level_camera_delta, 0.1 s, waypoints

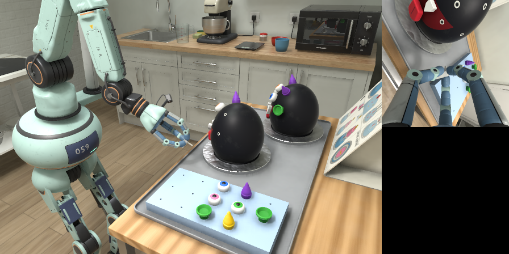R -39 455 776, 79 57 -23, 6 -44 -89, 8, tips 0 -11 145, 9 6 145, -11 7 146. Base. Camera 561, -2 47 88, 100 4 0

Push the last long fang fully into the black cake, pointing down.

R506496524499490483519t500525482i469483473m533479470 B500500500
